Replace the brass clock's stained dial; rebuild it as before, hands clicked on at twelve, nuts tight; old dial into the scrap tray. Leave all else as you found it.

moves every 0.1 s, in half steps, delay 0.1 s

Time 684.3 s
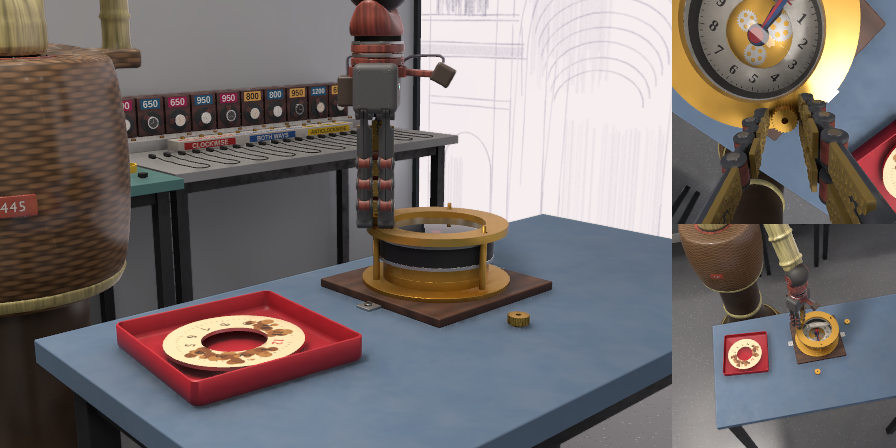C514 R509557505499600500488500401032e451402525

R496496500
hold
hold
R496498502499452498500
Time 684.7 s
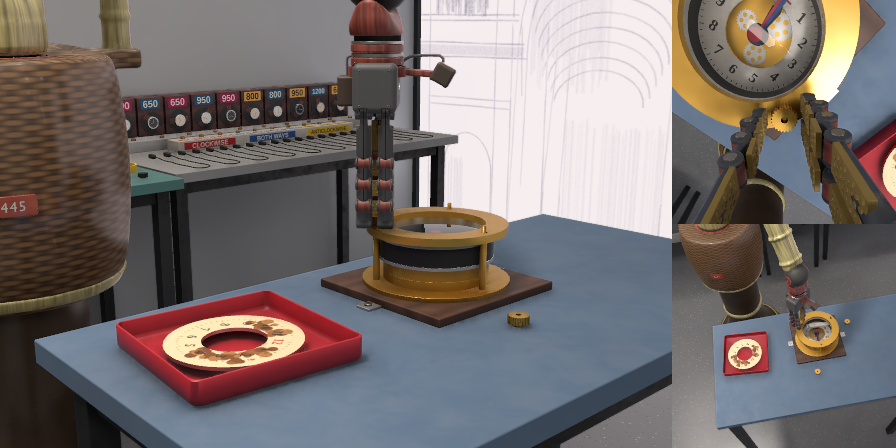C514 R509557504499600500487500401032e451402525

R496498502500406500500
R496496502500386500500
R498496501500384500500
R497496499500384500500
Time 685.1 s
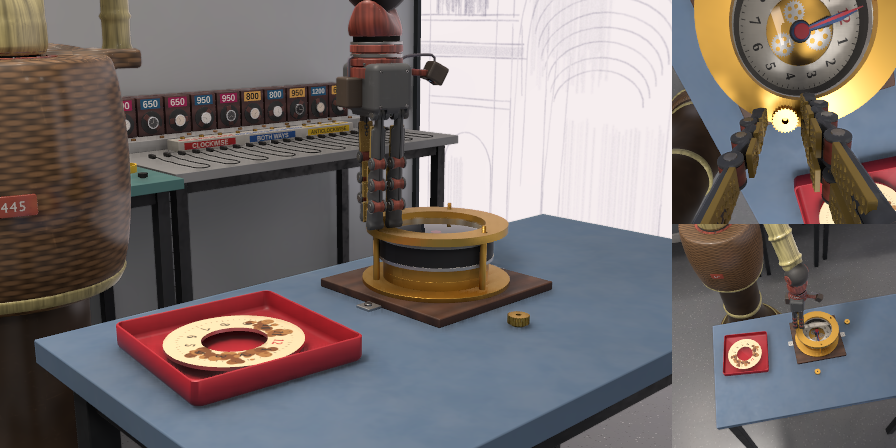C514 R509557505500600499540500408032e451402525

R497496499500384500500
R498496501500384500500
R496496502500384500500
R496496502500384500500
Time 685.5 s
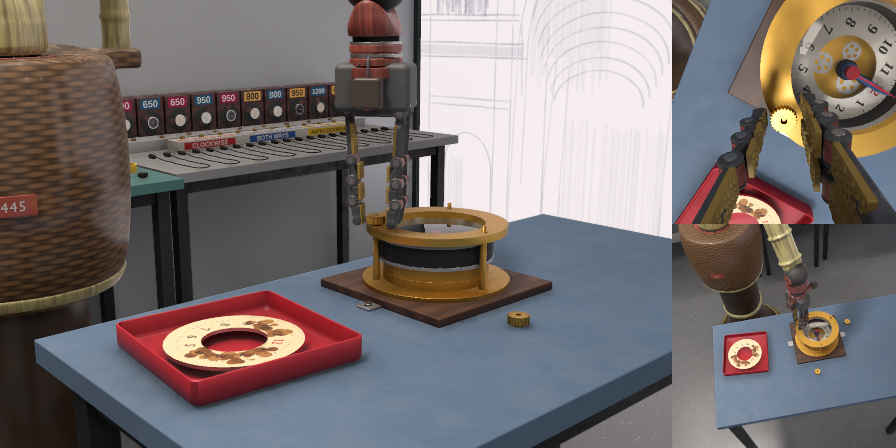C514 R509557505500600499598500480032e451401525

R496496502500384500500
R498496501500384500500
R497496499500386500500
R497496499500386500500
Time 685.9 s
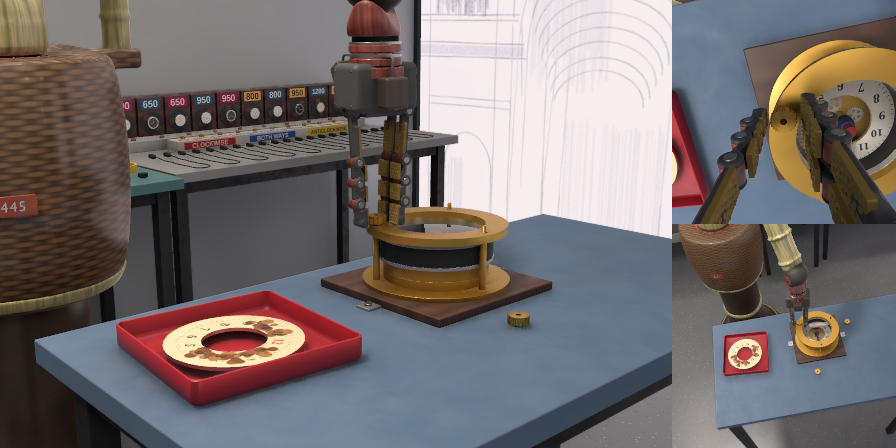C514 R509557505500600500580500561032e451401525

R496496502500384500500
R496496502500384500500
R498496501500384500500
R498496501500384500500
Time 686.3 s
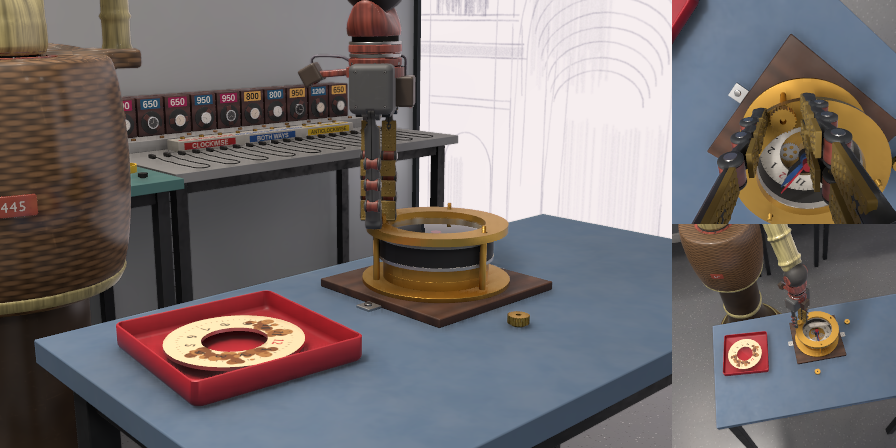C514 R509557505500600500508500600032e451401525

R498496501500384500482
R496496502499384498500
R496496502499392498500
R496496500500432500500
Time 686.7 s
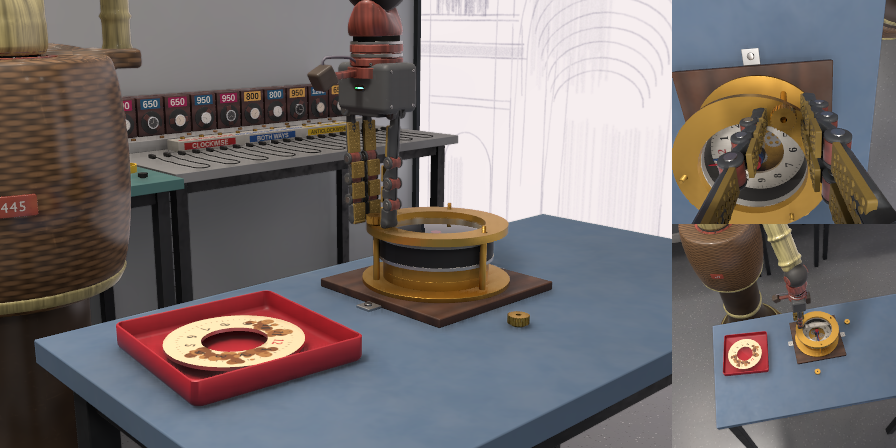C514 R509557505500600501431500572031e451402525

R497496499500474500500
hold
hold
hold
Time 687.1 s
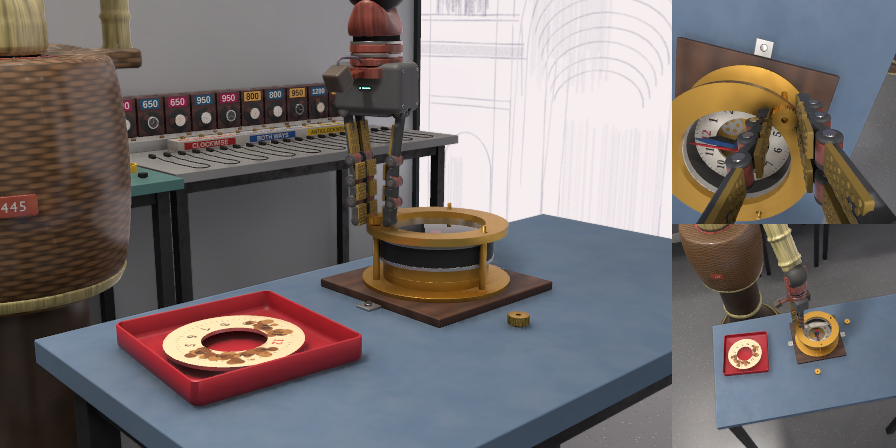C514 R509557504500600501417500556023e451401525

hold
R495498503500546500500
R495498503500594500500
R495498503500614500500
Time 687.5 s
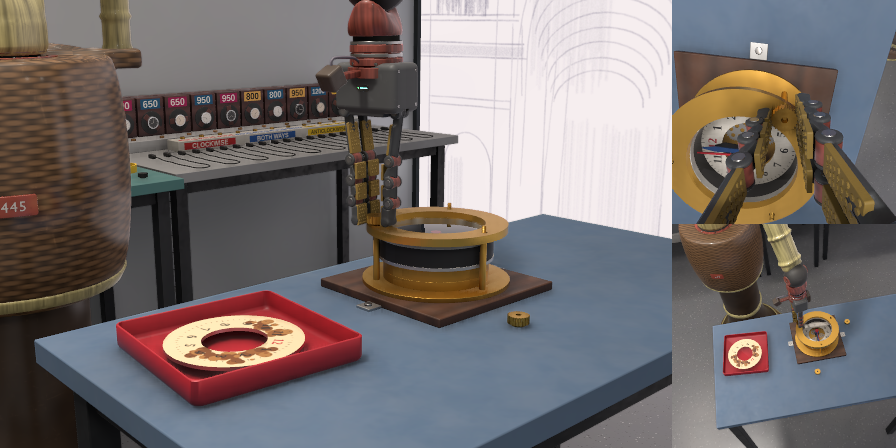C514 R509557504500600500431500573022e451401525

R495498503500616500500
R495498503500618500500
R495498503500618500500
R497498504500616500500
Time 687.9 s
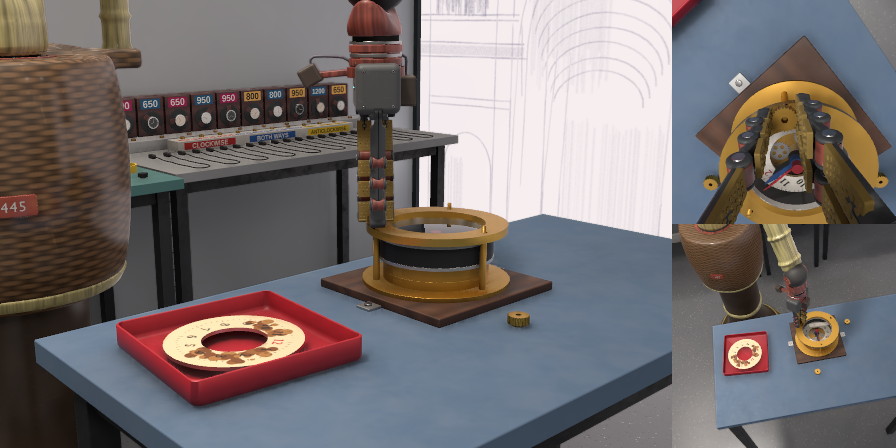C514 R509557504500600500509500600022e451401525

R497498504500616500500
R497498504500618500500
R497498504502618499500
R497498504502618499500
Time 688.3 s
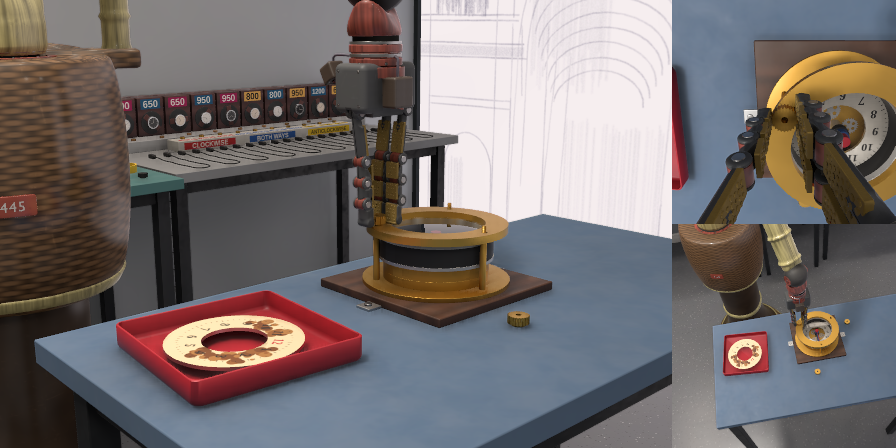C514 R509557504500600500574500568022e451401525

R497498504500616500500
R497498504500616500500
R497498504502618499500
R499498503502618499500
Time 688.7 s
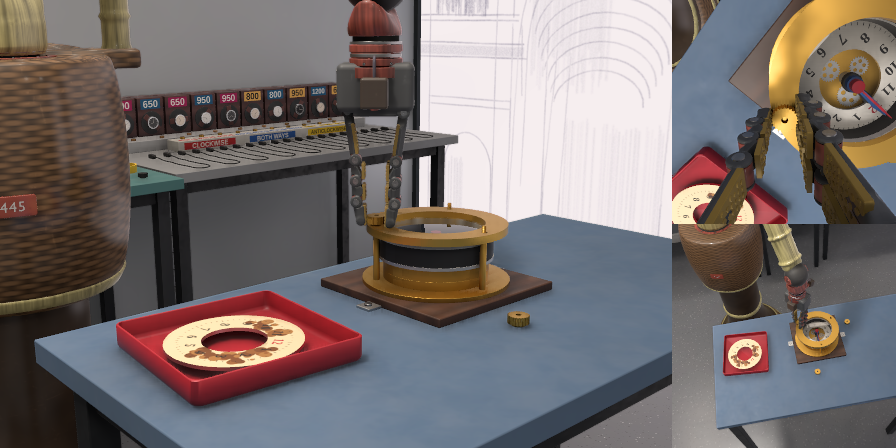C514 R509557504500600499598500479022e451402525

R499498503500616500500
R499498503499616498500
R498498501499610498500
R498498501502570499500
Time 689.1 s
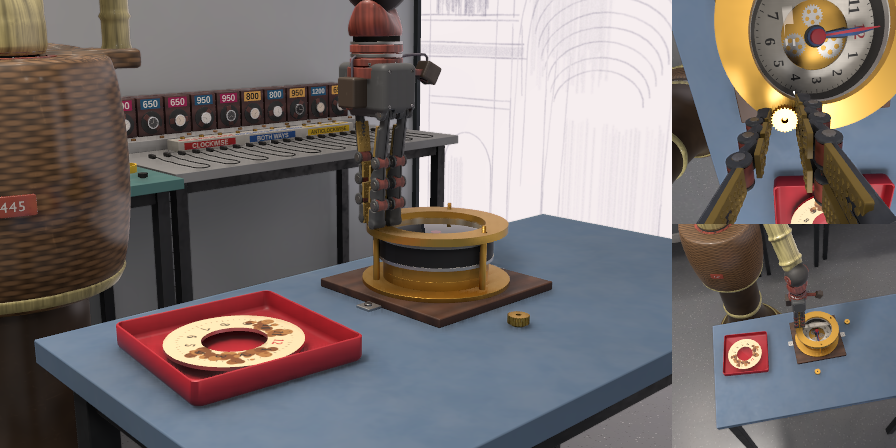C514 R509557504499600499558500419022e451402525

R498498501500528500500
hold
hold
R498498501501500497512
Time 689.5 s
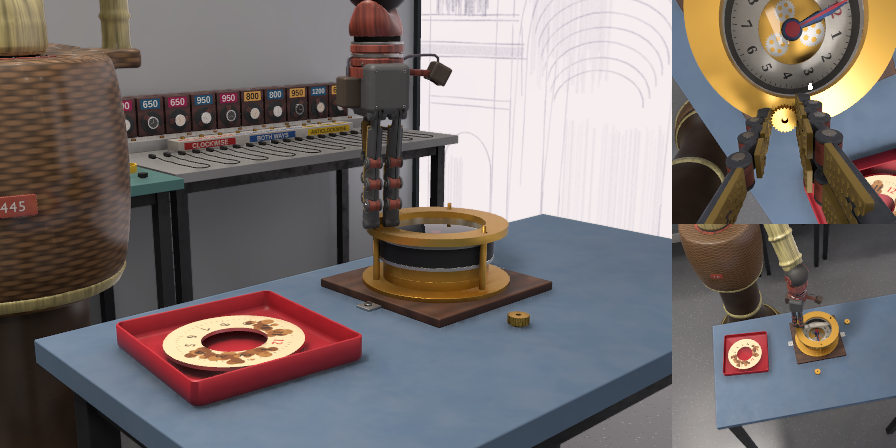C514 R509557505499600500531500405022e451402525

hold
R498498501500500500500
hold
hold
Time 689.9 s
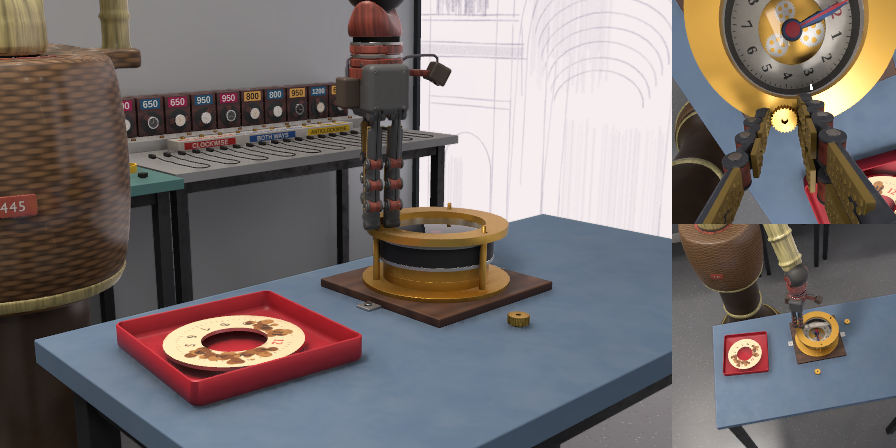C514 R509557505499600500531500405030e451402525

hold
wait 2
R496492502
R496486502
R498480501
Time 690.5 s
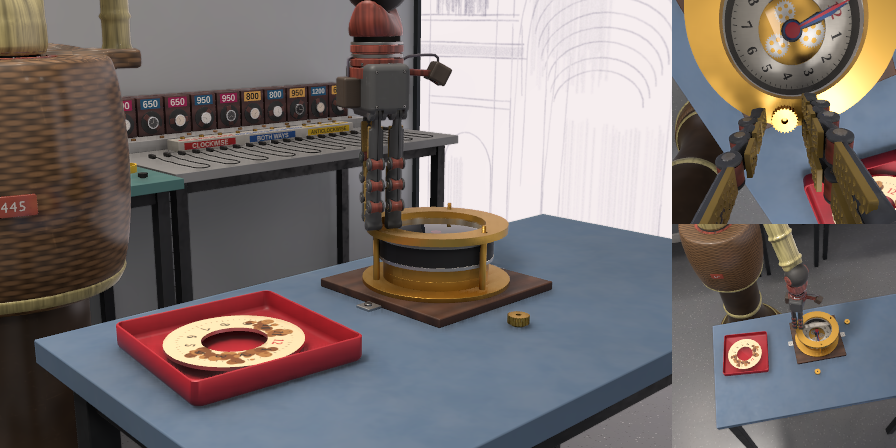C514 R509557505499600500531500405035e451402525

R499474503500494500503
R509468513500468500500
R524466528500436500500
R546476548500412500500
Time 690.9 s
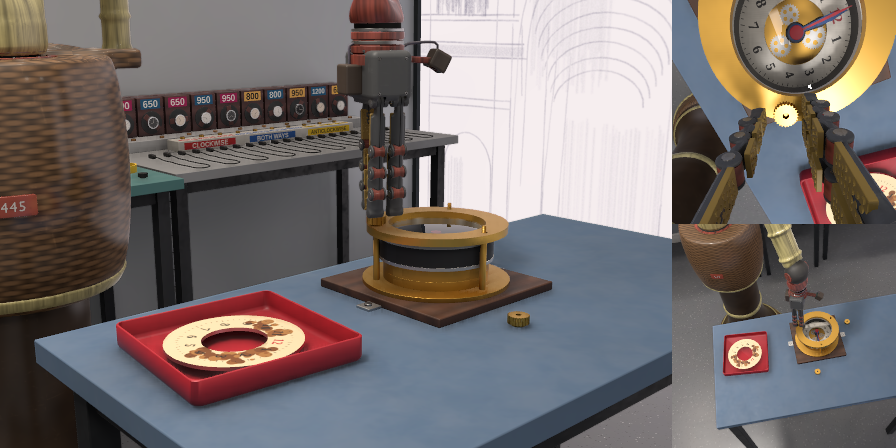C514 R510553506500600500539500408035e450399526

R561488562500398500500
R566498571500394500500
R569496572500394500500
R568496570502394499500
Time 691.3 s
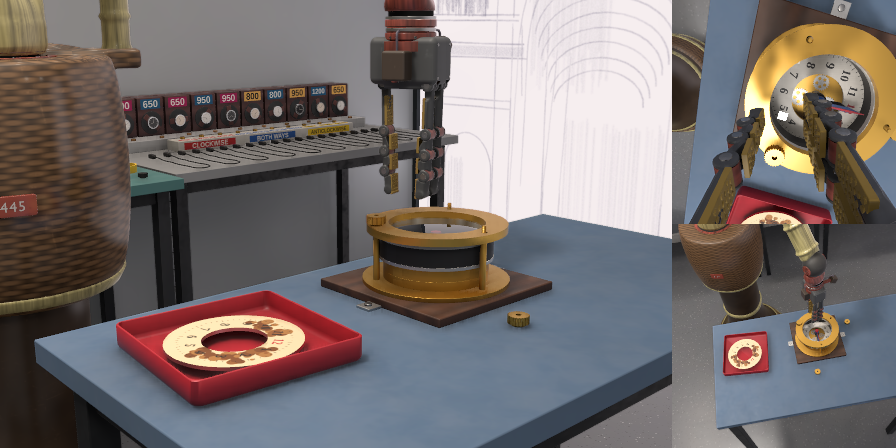C514 R522550517499600499590500456038e455401534

R565496569502394499500
R565498569501394497500
R563504566501394497500
R551526557502394499500
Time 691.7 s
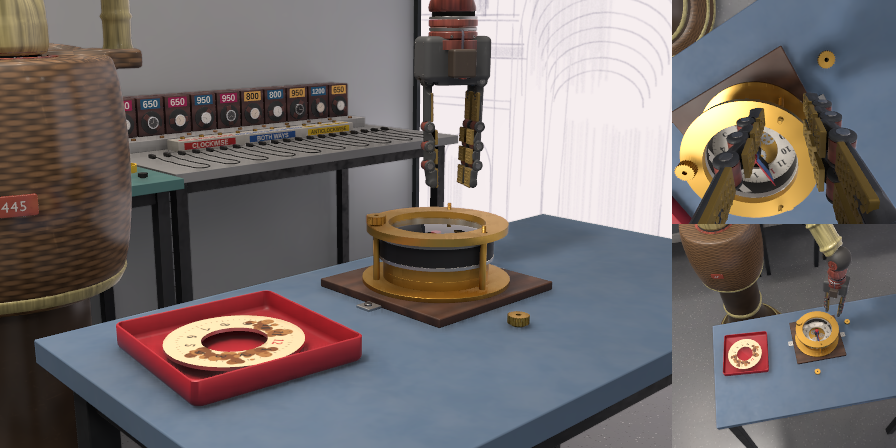C514 R537550532500600499595501531037e462407542

R539550543502396499500
R524572528502396499500
R516578516501402497500
R505566509501424497500
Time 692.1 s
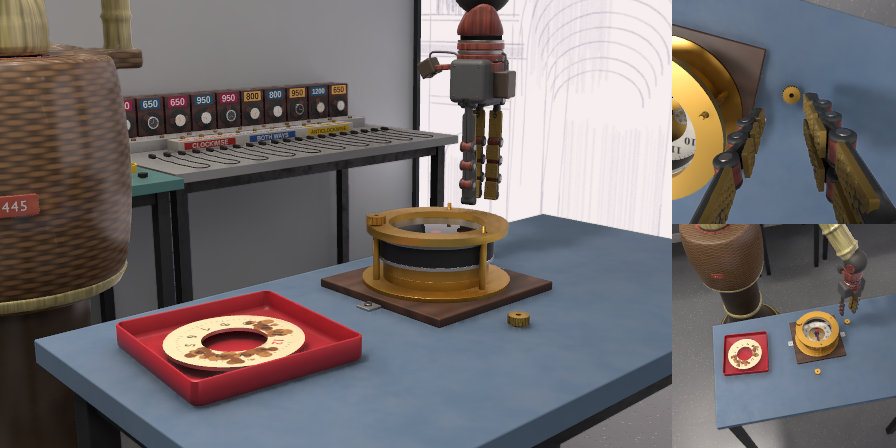C514 R547560542499600500546500589038e469418547

R500544504501448497500
R497520504499474498500
R494506501
hold
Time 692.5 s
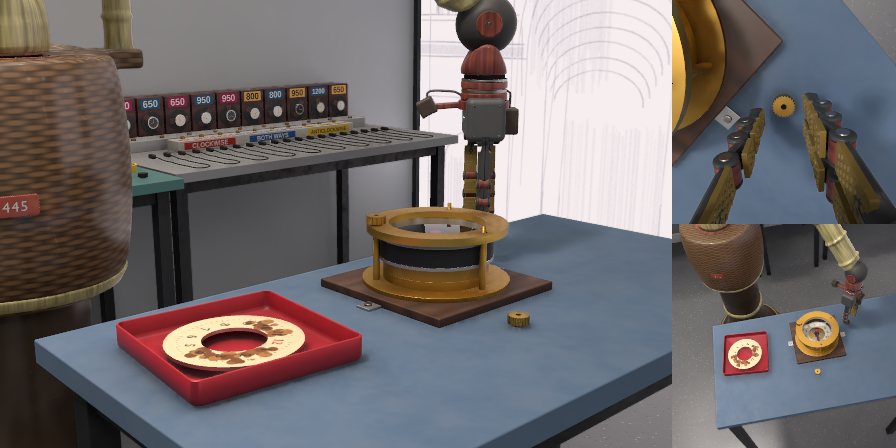C514 R548572543500600500506500600037e473427547

hold
hold
hold
R498506501
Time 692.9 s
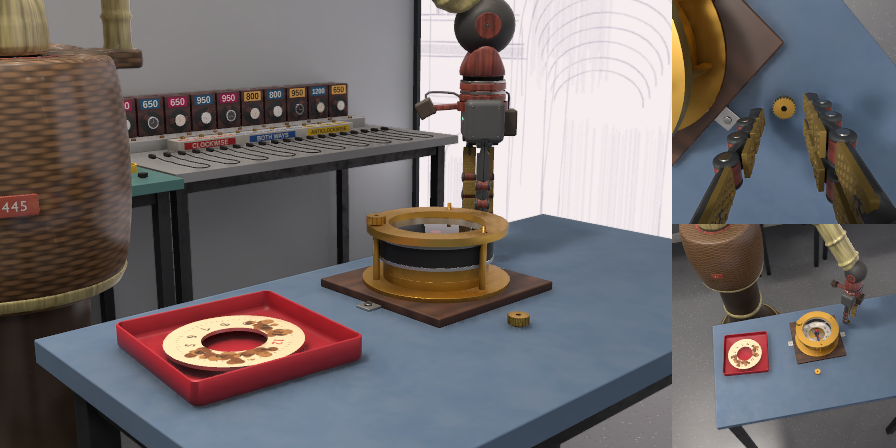C514 R548572543500600500506500600038e473427547

R496518502
R496526502
R498524501502500499477
R497518499
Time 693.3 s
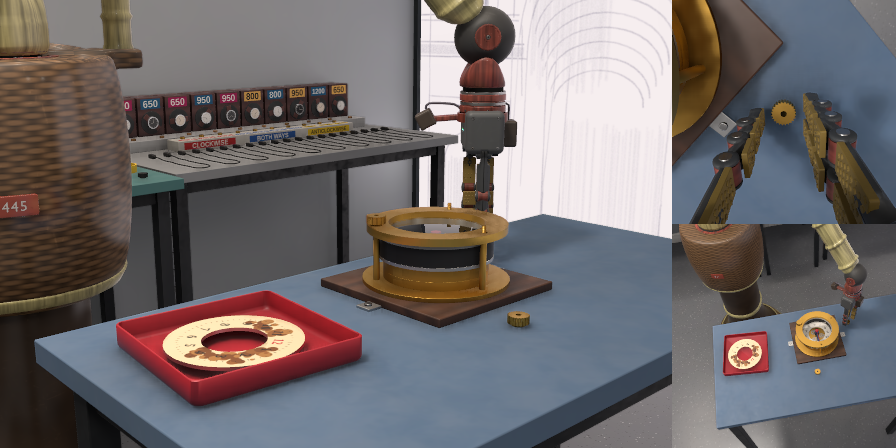C514 R548576543500600500506500600038e474430547

R496512500
hold
hold
hold
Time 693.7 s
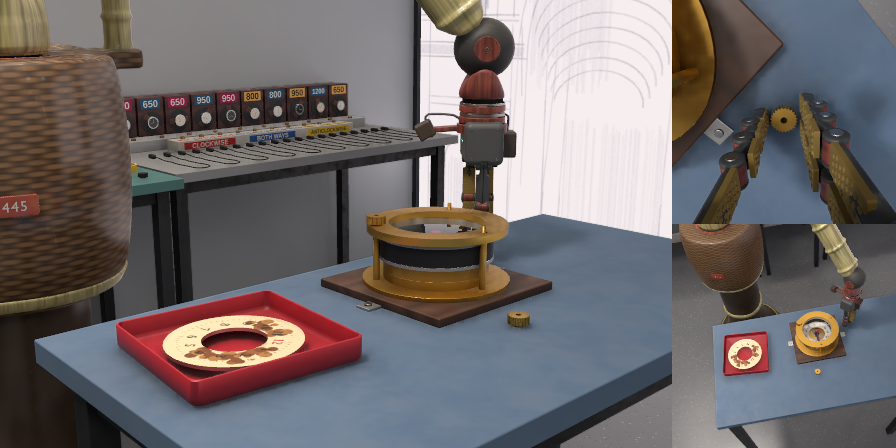C514 R548579543500600501506499600027e474432547

hold
hold
hold
R498484501
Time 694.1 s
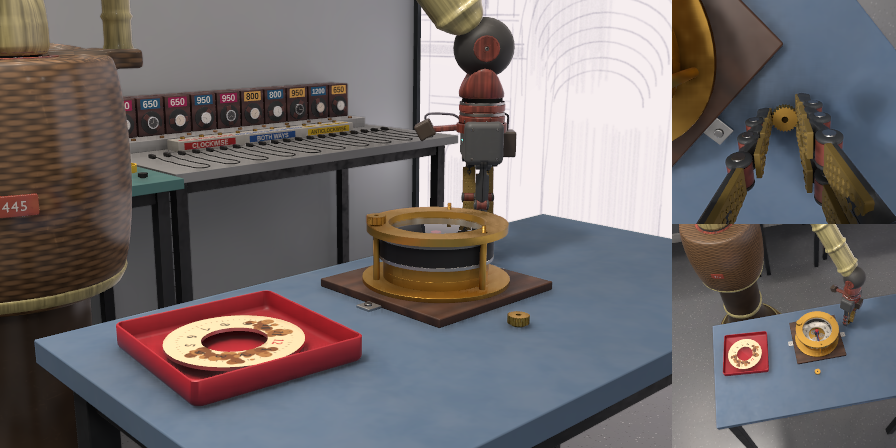C514 R548579543500600501506499600023e474432547

R498472501499494498500
R497456499499462498500
R495448498498428501490
R495442498498408501500
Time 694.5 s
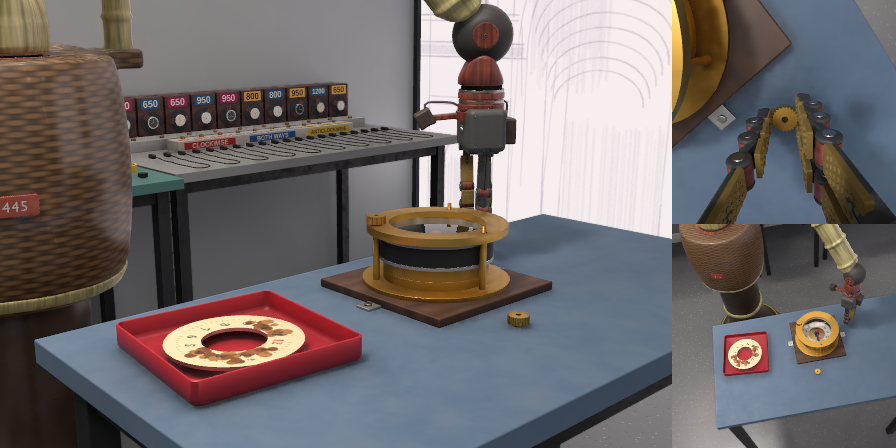C514 R548575543501600500495500600022e473429547

R494442497500402500500
R491442491500400500500
R489440488501398502500
R486444487498398501500
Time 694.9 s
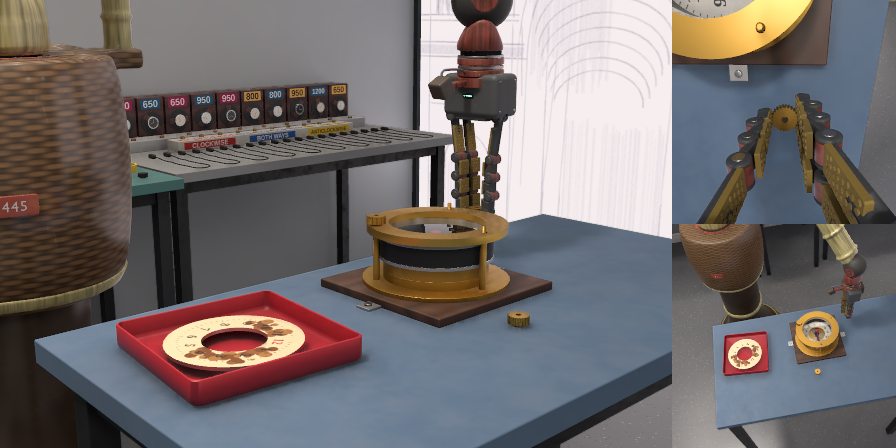C514 R547562542500600500425500567022e470420547

R485448485498398501500
R478456480498398501500
R477464474500398500500
R470476466500398500500
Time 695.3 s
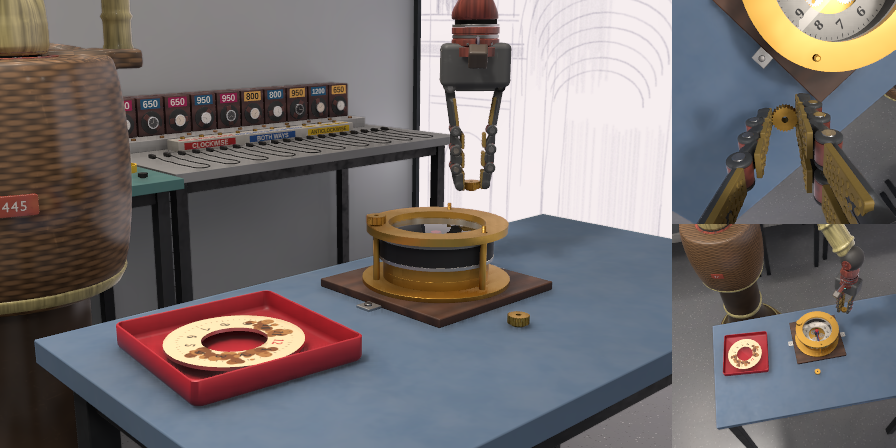C514 R544552538500600500400500498022e466412545

R468486463500398500500
R469494464500398500500
R471502468498402501500
R477510474498414501500
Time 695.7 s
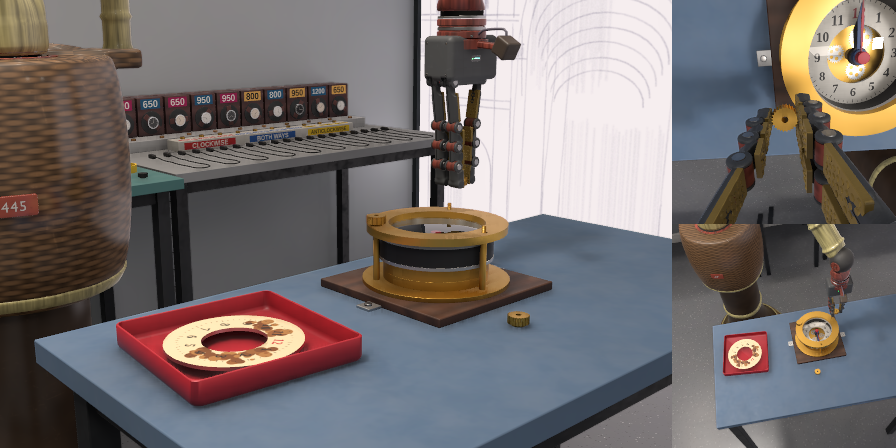C514 R538550530500600500428500431022e462407541

R482516483500430500500
R489514492500458500500
R495508498
hold
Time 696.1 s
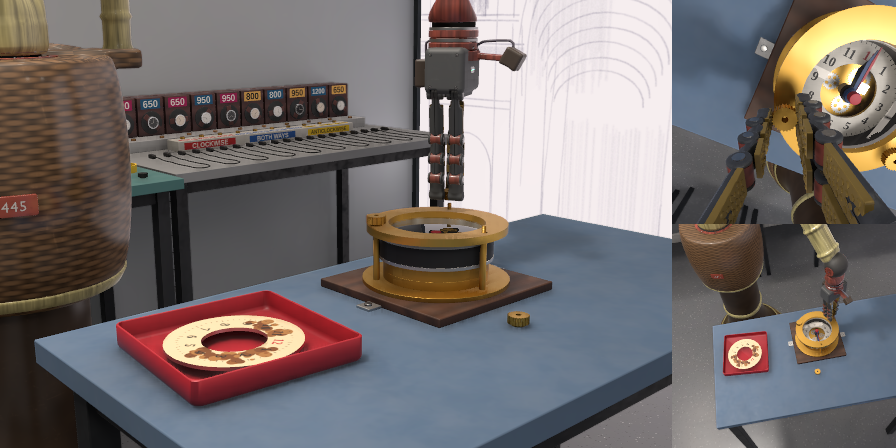C514 R535554526500600500462500407022e462408538

hold
hold
hold
R497498499
R497502499
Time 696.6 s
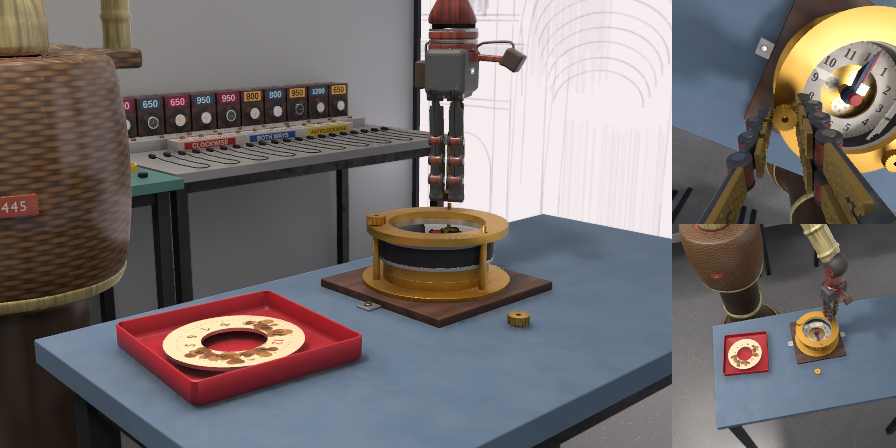C514 R535554526500600500462500407022e462408538

R496502502
R496500502
R496500502
hold
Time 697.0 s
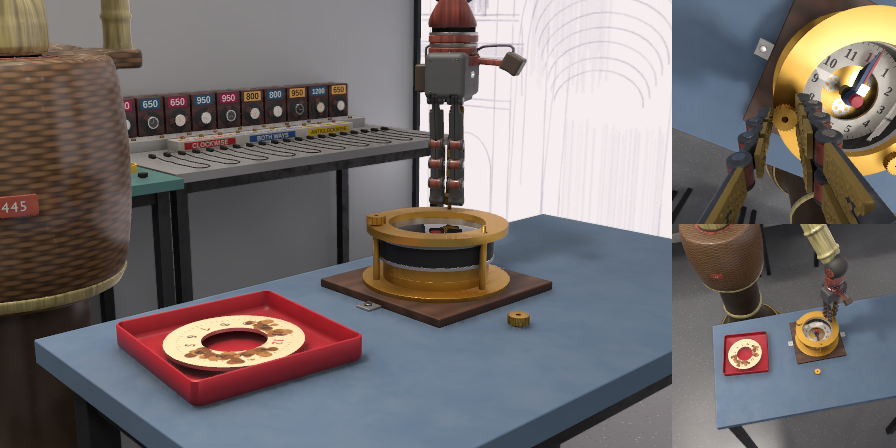C514 R535555526500600500462500407022e462409538

R498500501
hold
hold
hold
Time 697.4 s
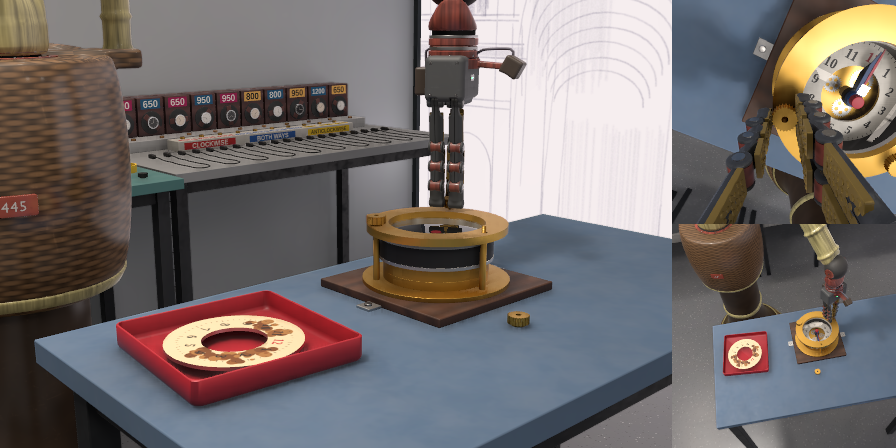C514 R535556526499600500462500407022e463410538

R498498501
R498500501
R498502501
R498504501500508500500
R498504501500550500500
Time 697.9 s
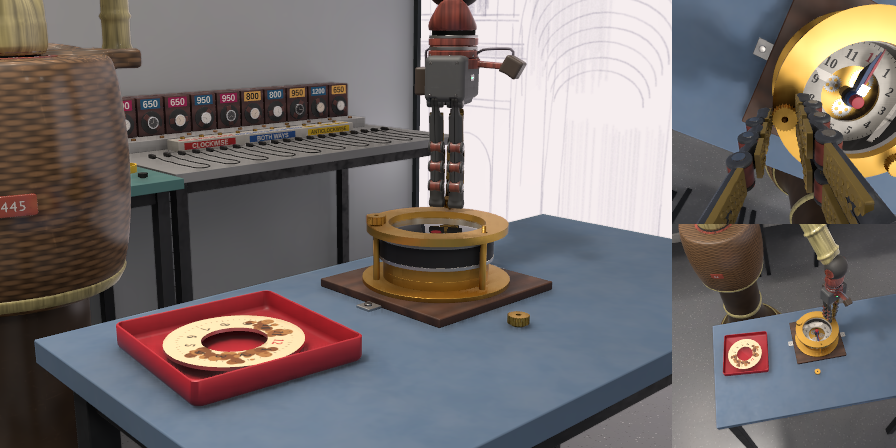C514 R535556526499600500462500408022e463410538

R498504501500594500500
R498504501500618500500
R496504502499624498500
R496502502499624498500
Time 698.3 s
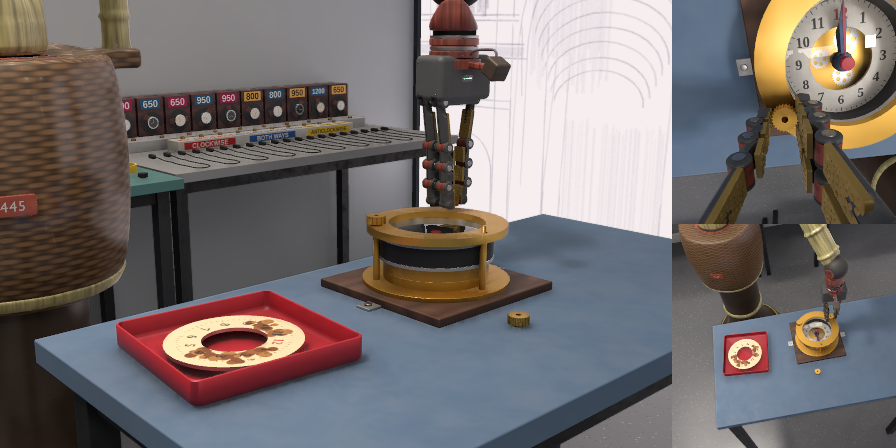C514 R535556526499600500419499442022e463410538

R496502502502624499500
R496502502502624499500
R496502502500624500500
R496502502500624500500
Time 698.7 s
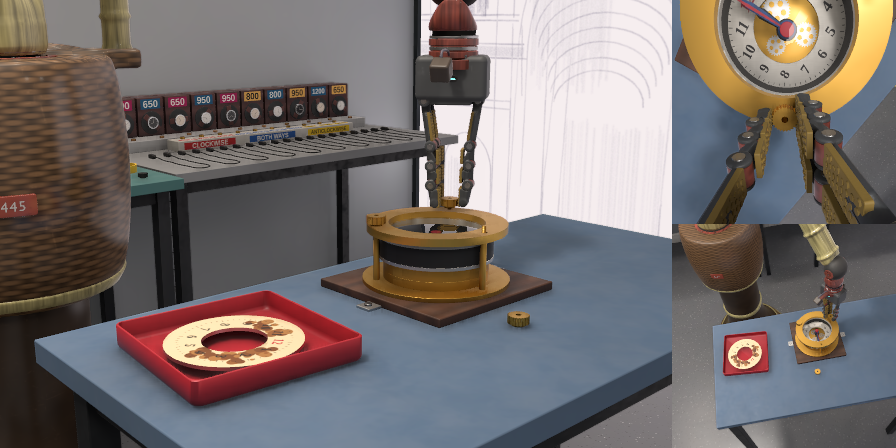C514 R535556526500600500404500528022e463410538

R497502504500624500500
R497502504500624500500
R497502504501624497500
R497502504501624497500
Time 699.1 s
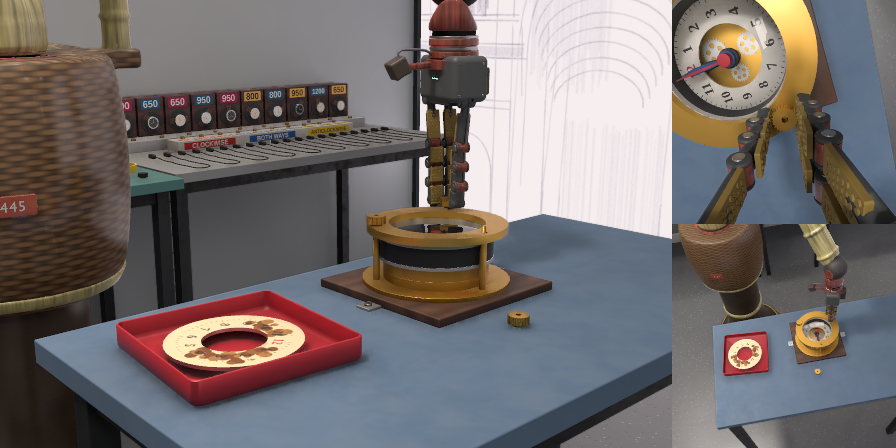C514 R535556526500600500472500596022e463410538

R497502504500624500500
R499502503500624500500
R499500503502624499500
R499500503501624497500
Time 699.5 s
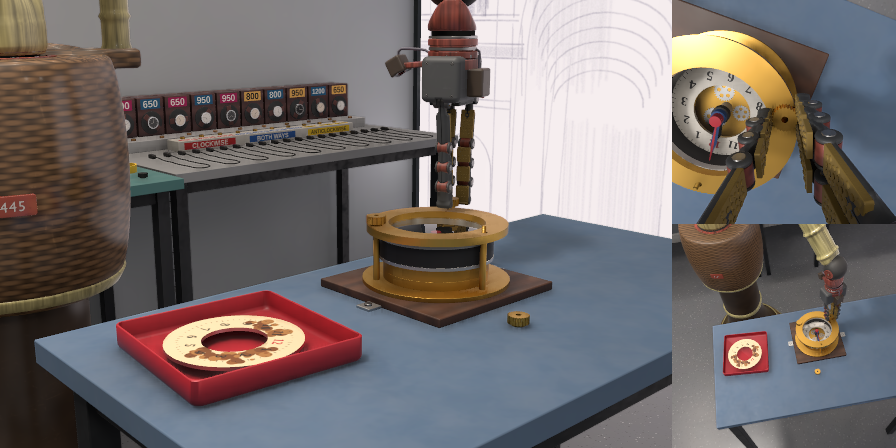C514 R535556526500600500558500582022e463410538

R499500503499624498500
R499500503499624498500
R501500502499624498500
R501500502501624497500
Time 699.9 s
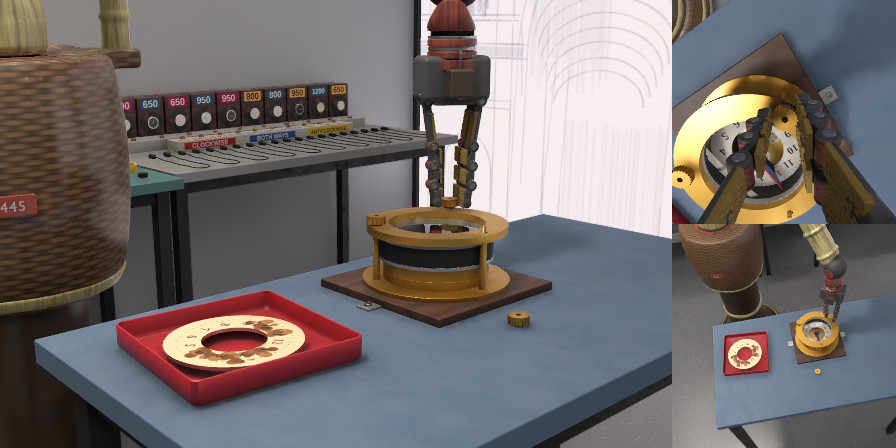C514 R535556526500600500600500506022e463410538

R501500502501624497500
R501500502500624500500
R500500500499624498500
R500500500499624498500
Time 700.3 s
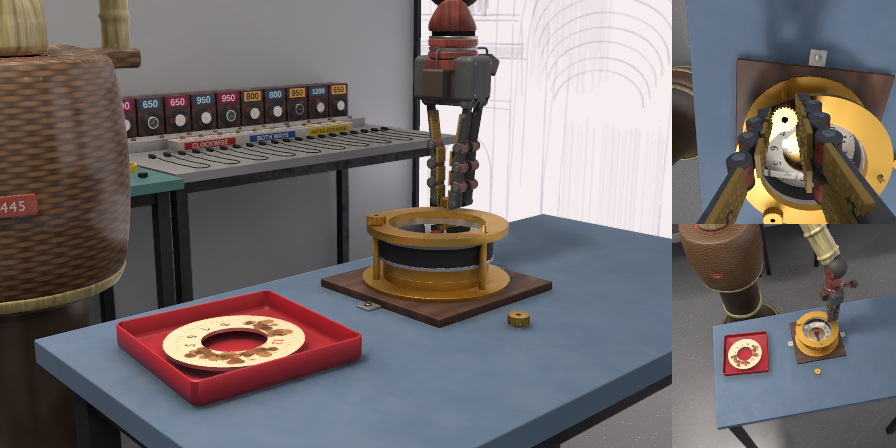C514 R535556526499600500567500426022e463410538

R500500500499616498510
R500500500499576498500
R500500500499532498500
hold
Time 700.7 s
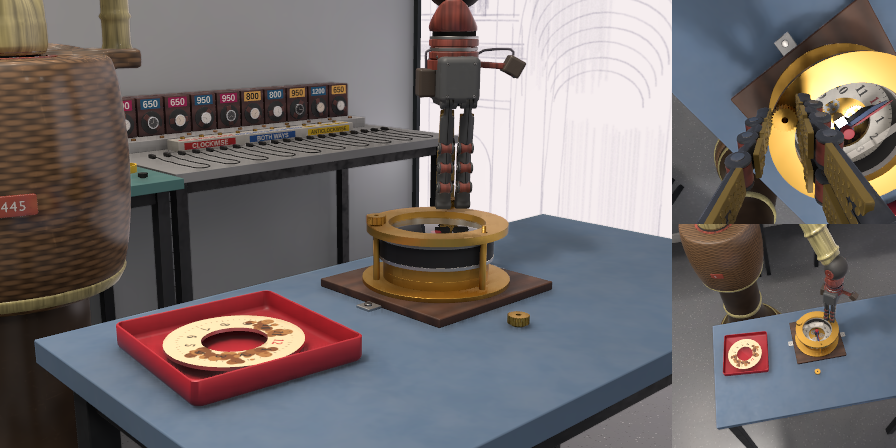C514 R535557526499600500507500400026e463410538

hold
R494494501
hold
hold
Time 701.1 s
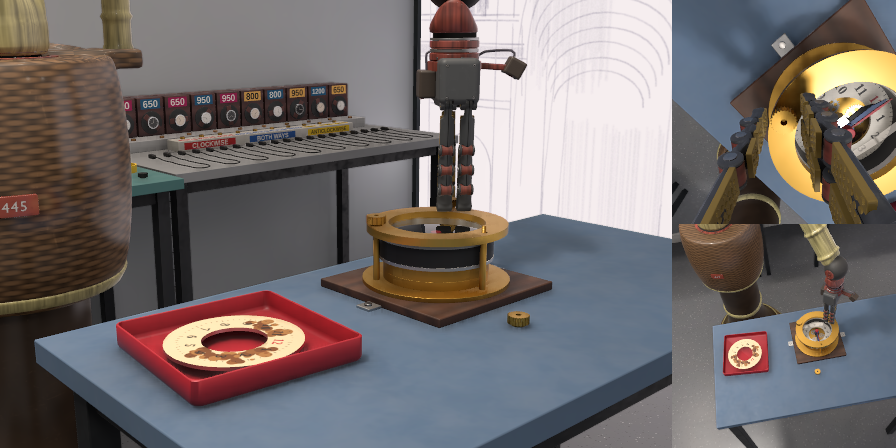C514 R535557526500600500505500400032e463410538

hold
R498496501500452500500
R498496501500402500500
R496496502500378500500
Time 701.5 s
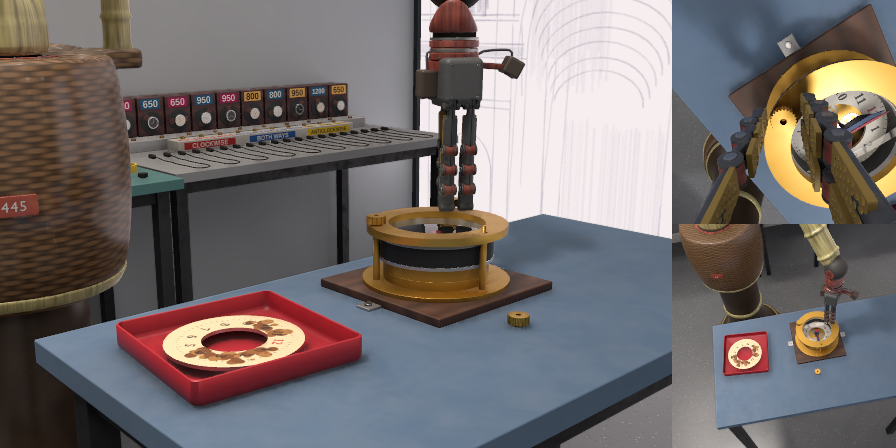C514 R535557526500600500528500404032e463410538

R496496502500376500500
R496496500500378500500
R496496500500378500500
R496496502500376500500
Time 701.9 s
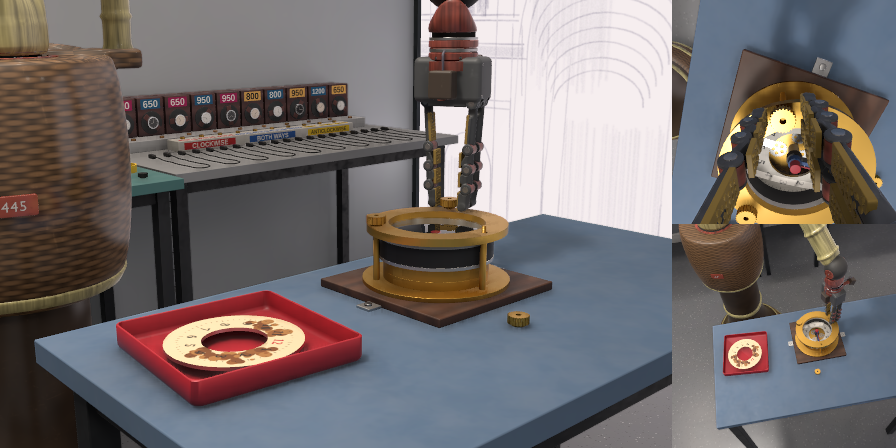C514 R535557526500600500588500452032e463410538

R498496501500376500500
R498496501500378500500
R497496499500378500500
R496496502500378500500
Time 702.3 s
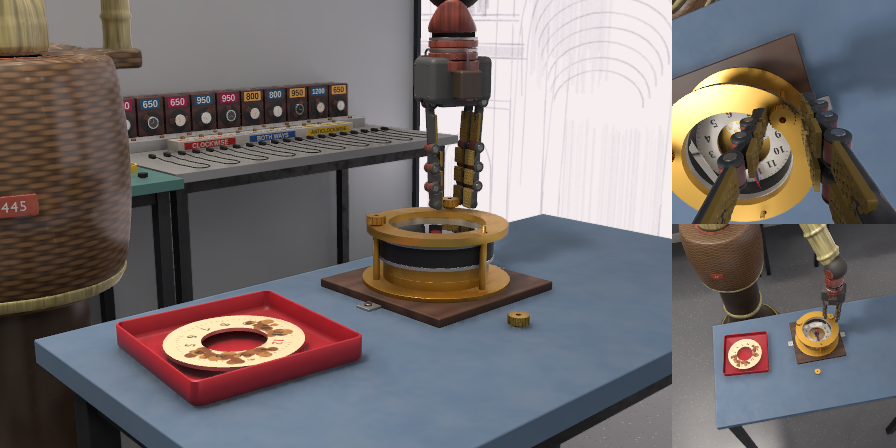C514 R535557526500600500587500549032e463410538

R496496502500378500500
R496496502500376500500
R497496499500376500500
R497496499500378500500
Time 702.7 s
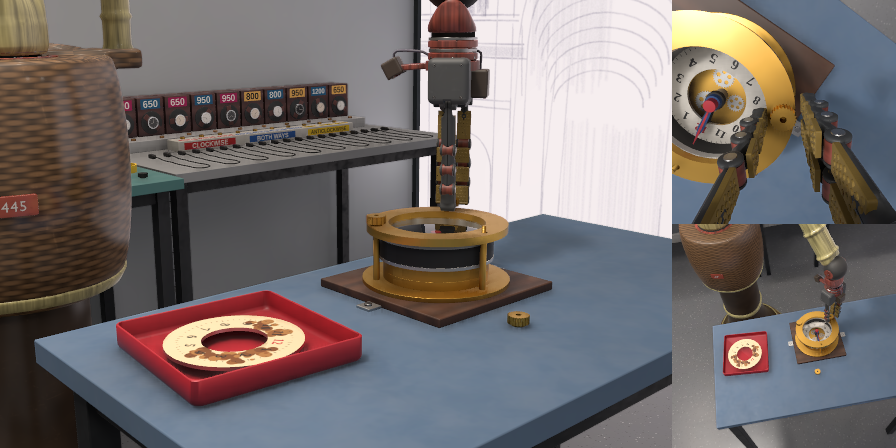C514 R535557526500600500515500599032e463410538

R498496501500378500500
R496496502500378500500
R496496502500376500500
R496496502499376498500
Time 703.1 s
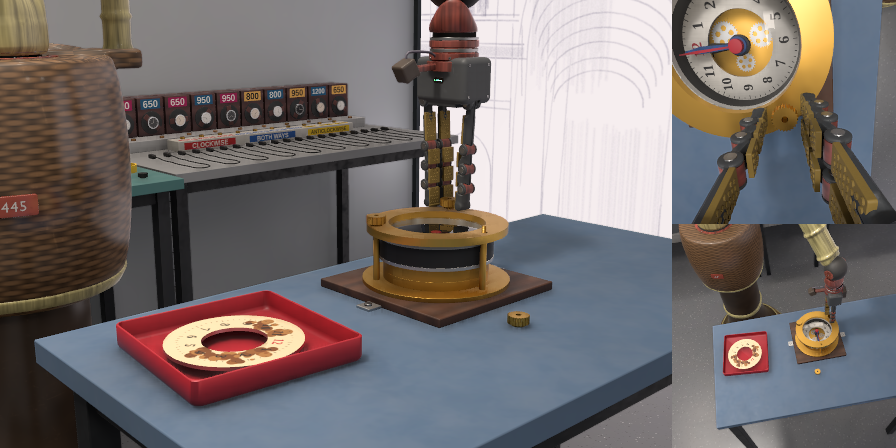C514 R535557526499600500433499574032e463410538

R498496501499378498500
R496496502500378500500
R498496501500378500500
R498496501500378500500
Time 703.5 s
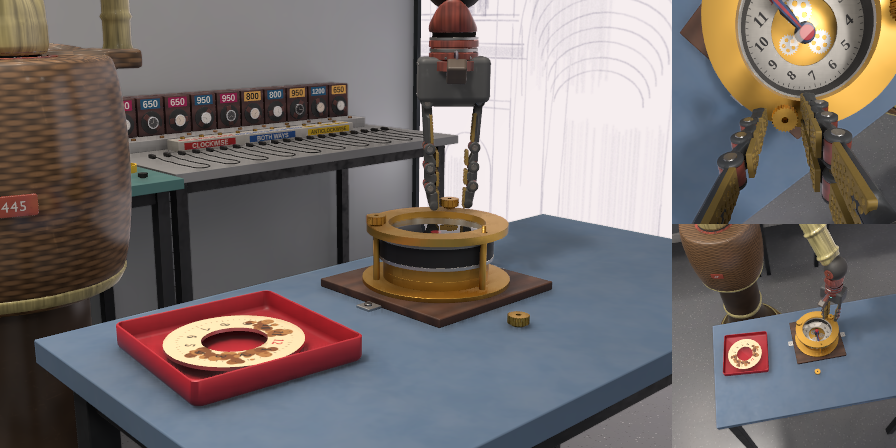C514 R535557526499600500400500493032e463410538

R497496499500376500482
R496496500500376500500
R496496502500386500500
R496496502499428498500
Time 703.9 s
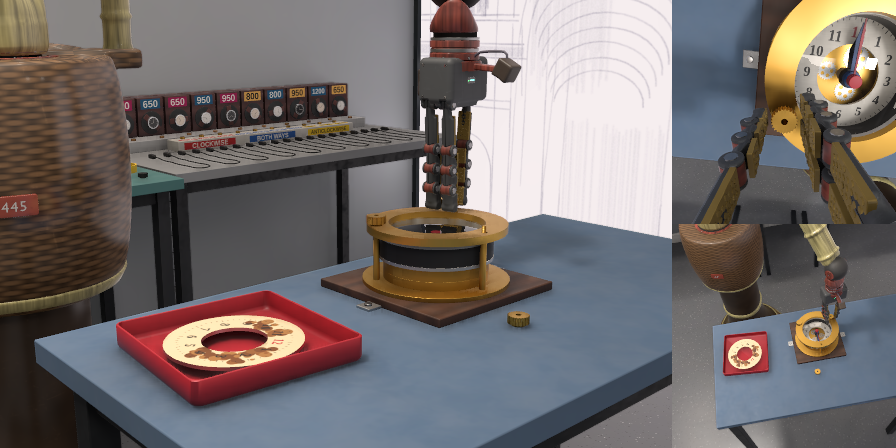C514 R535557526499600500443500418029e463410538

R496496502499472498500
hold
hold
hold
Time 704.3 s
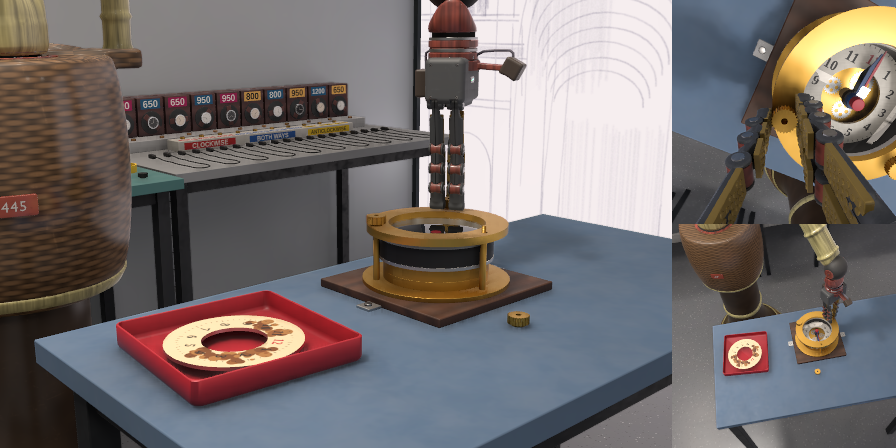C514 R535557526500600500463500407023e463410538

hold
R498496501500550500500
R498496501500600500500
R498496501500620500500
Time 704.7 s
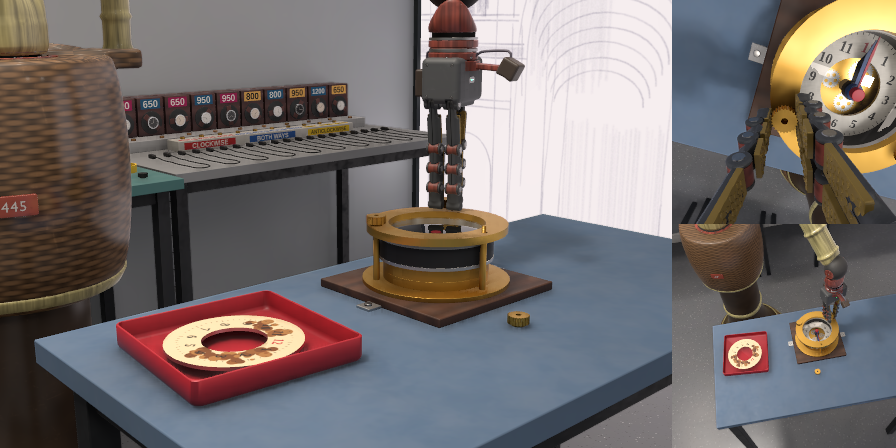C514 R535557526500600500451500413023e463410538

R498496501502622499500
R498496501502622499500
R498496501500622500500
R498496501500624500500
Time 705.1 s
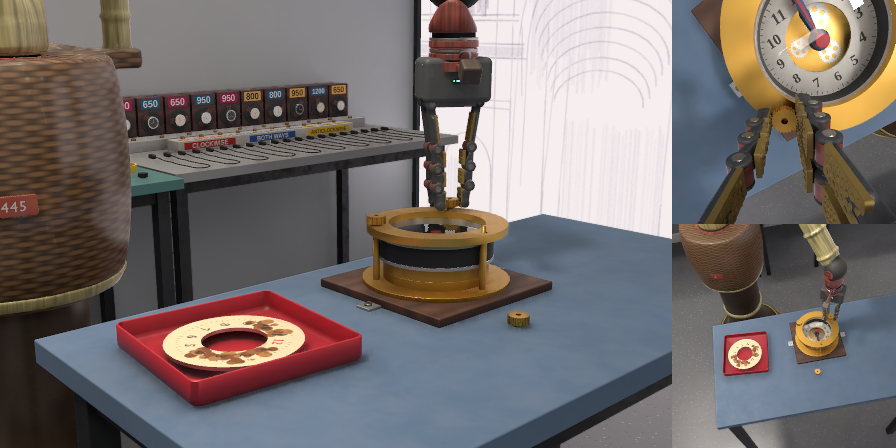C514 R535557526500600500400500494023e463410538

R499496503500624500500
R499496503500622500500
R499496503502622499500
R499496503501622497500
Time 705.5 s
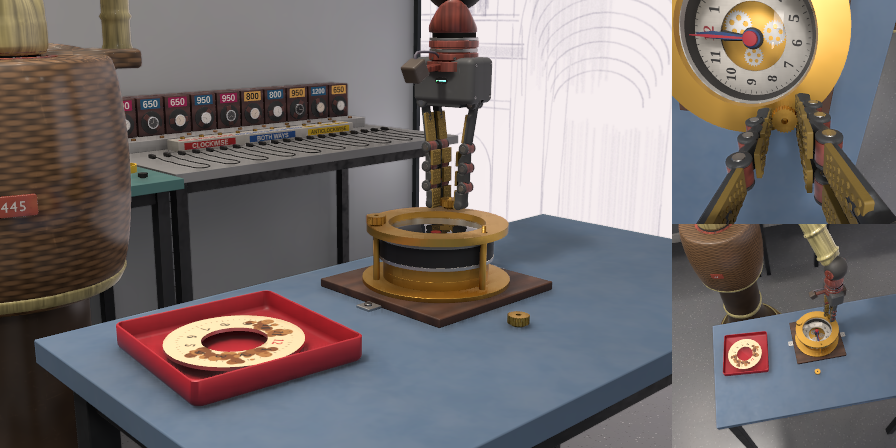C514 R535557526499600500433499575023e463411538

R499496503499622498500
R499496503500622500500
R499496503502624499500
R501496502501624497500
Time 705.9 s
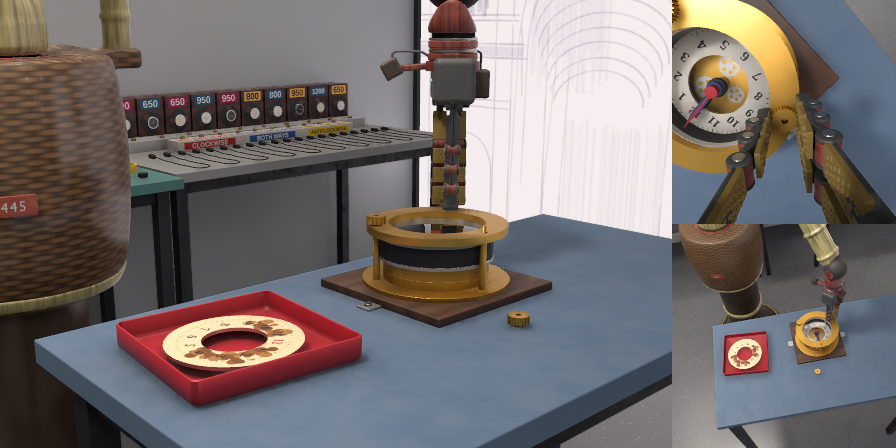C514 R535557526499600500517500599022e463410538

R501496502499622498500
R501496502499622498500
R501496502499622498500
R501496502499622498500
